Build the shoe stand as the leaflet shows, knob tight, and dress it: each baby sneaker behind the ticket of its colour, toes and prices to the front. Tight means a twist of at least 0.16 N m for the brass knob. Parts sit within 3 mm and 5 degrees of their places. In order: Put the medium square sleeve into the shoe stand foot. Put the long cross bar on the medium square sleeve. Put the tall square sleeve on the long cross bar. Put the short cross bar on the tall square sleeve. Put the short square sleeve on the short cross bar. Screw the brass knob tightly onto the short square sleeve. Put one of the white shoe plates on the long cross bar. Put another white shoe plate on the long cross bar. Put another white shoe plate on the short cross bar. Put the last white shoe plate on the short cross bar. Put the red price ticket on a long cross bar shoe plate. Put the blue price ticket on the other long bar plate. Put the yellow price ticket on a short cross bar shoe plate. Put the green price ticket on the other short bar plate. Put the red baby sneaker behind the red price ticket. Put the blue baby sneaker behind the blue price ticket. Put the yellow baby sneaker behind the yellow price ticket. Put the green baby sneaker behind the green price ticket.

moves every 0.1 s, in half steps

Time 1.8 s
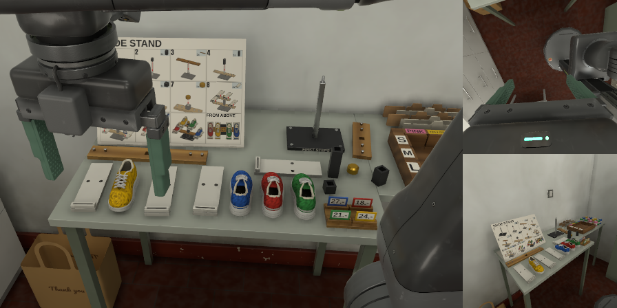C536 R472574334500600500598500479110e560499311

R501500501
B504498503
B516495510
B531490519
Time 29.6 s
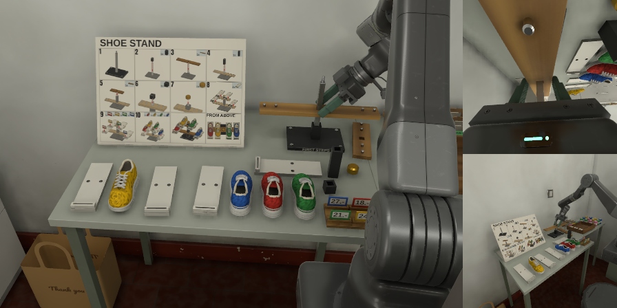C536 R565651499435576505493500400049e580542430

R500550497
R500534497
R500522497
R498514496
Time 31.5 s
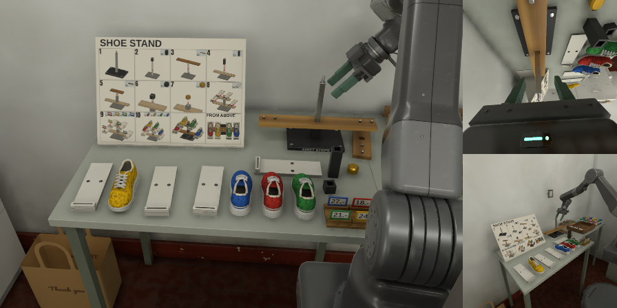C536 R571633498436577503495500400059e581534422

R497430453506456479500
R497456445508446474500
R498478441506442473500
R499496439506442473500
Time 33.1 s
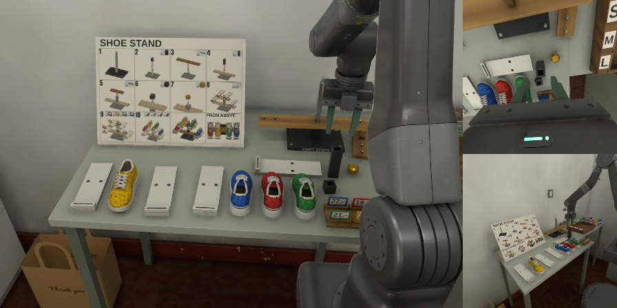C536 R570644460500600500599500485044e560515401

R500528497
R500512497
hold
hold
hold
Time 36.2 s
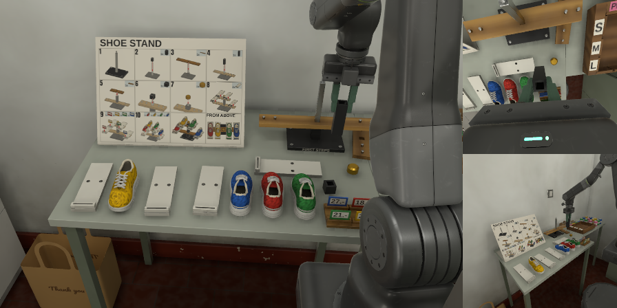C536 R570627467500600500599500486025e561512395

R494418562500496500500
R493426572
R494434579500496500500
R495438582500496500500
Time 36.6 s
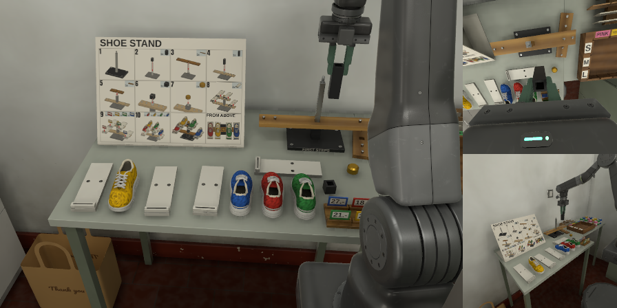C536 R568612483500600500599500489025e560514398

R493440584500496500500
R492440582
R493446584501496501500
R493460581501496501500
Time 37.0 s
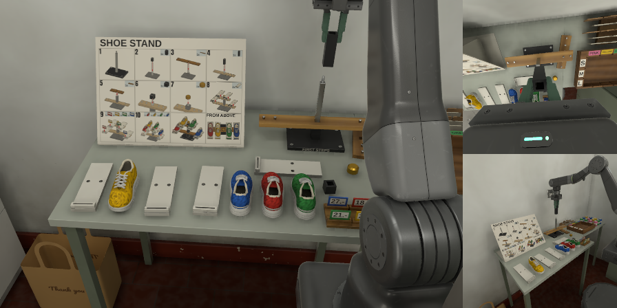C536 R567599502500600500600500492025e560522410

R495500564
R496536543501498499500
R498542520
R499528504
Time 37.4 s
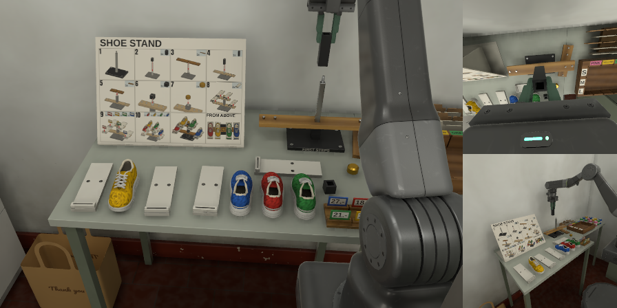C536 R566606511501600500600499493025e558530419

R500512497501500501500
hold
hold
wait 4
R501498484
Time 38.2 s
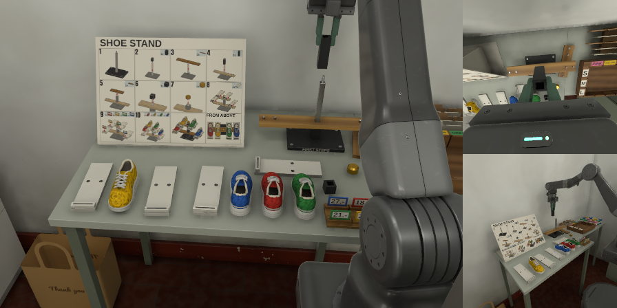C536 R566607511500600500600500493025e559530420

R499498469
R497496453
R498500446
R500512459
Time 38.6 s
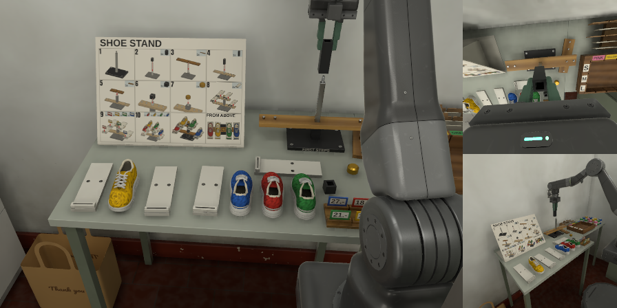C536 R565607502500600500600500493025e559524412

R501522479
R500524492
R501518496
R500512497
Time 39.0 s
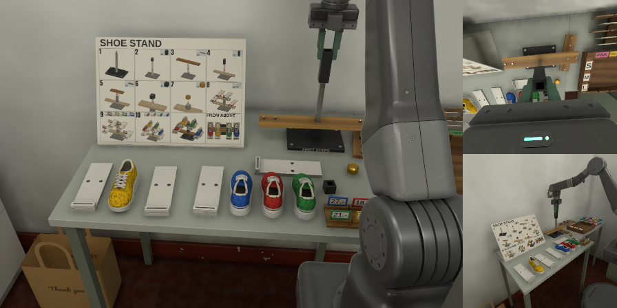C536 R565612499500600500600500493025e559523412

R501510499
hold
hold
R500498497
hold
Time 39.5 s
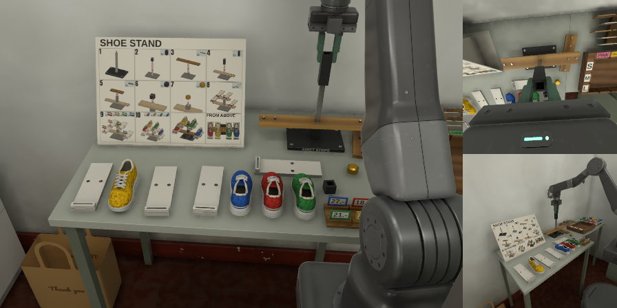C536 R565613499500600500600500493025e559523412

hold
R500516497
R501536499
R501560499
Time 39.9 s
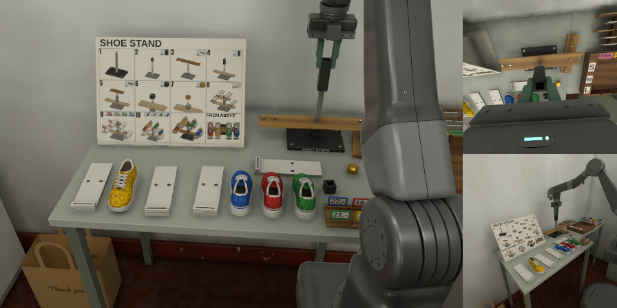C536 R565619499500600500600500493025e558524413

R500574497
R500580497
R500576497
R501562499
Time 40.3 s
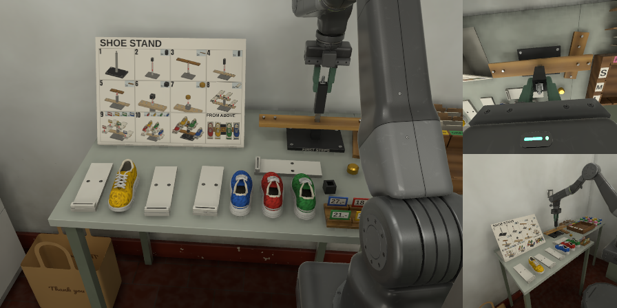C536 R565637499500600500600500493025e558530419

R501544499
R500528497
R500516497
R501506499
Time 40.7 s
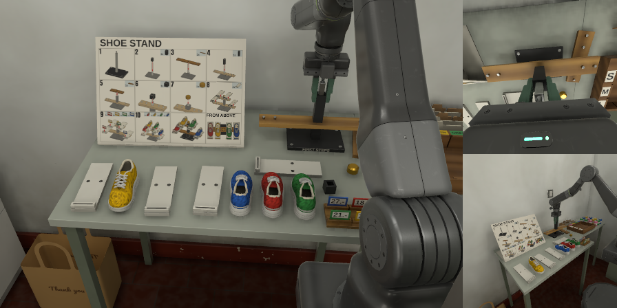C536 R565642499500600500600500493025e558532422

hold
R501500499499500501500
hold
hold
R500500497500500500510
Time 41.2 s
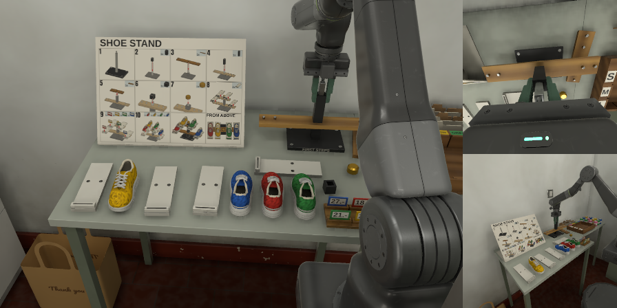C536 R565642499500600500600500493025e558533422

hold
R500498497
hold
R500490500
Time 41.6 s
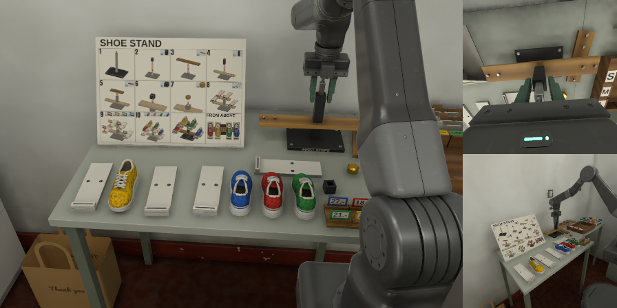C536 R565642499500600500600500493035e558533422

R500476500
R501460499
R500446497
R500440497
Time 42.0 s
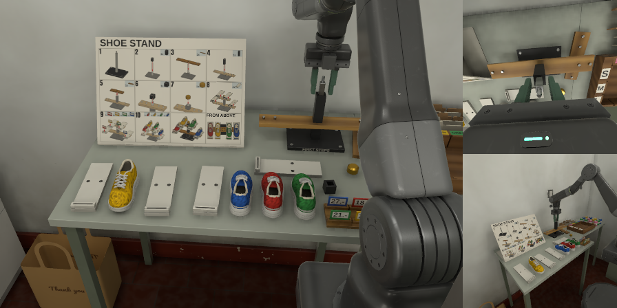C536 R565635499500600500600500493035e558530419

R500440497
R503438500
R506434500
R527450503500502500526
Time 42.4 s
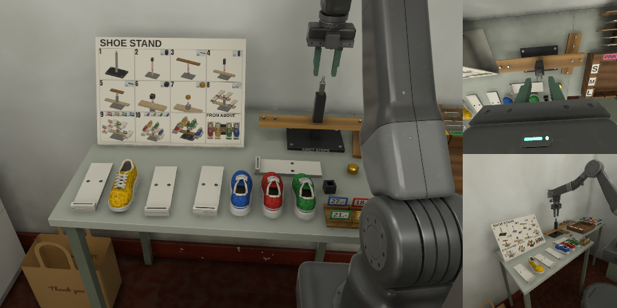C536 R566621499500600500600500493035e559525414

R561484510500508500500
R584516518500510500500
R590534521500510500500
R584544518500512500500
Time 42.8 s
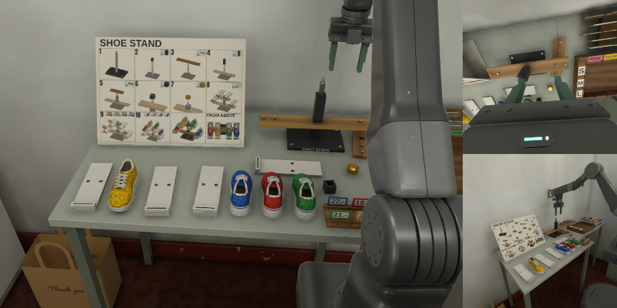C536 R582622503500600500599500486061e566529419

R580550514500510500500
R570554513501508499500
R557562512501508499500
R541568508
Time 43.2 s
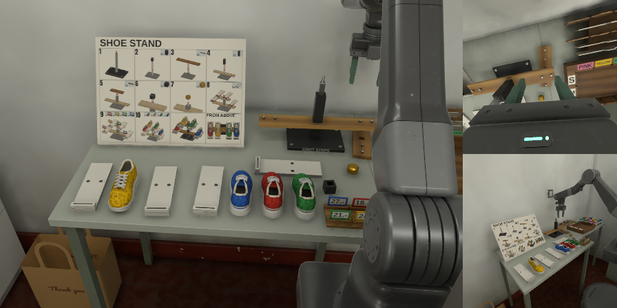C536 R597635507500600500598500479061e574537426

R528570505501504499500
R516570501
R506570500
R501568499
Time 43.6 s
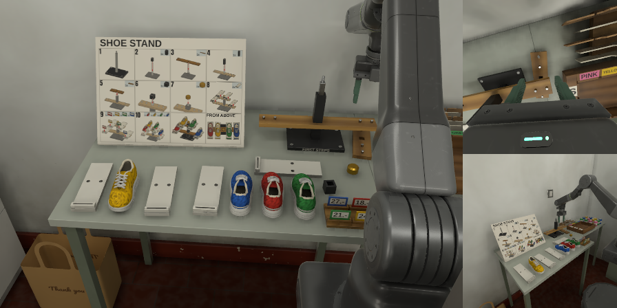C536 R601651508500600500597500477061e576545432

R499564499
R500552497
R500536497
R500518497
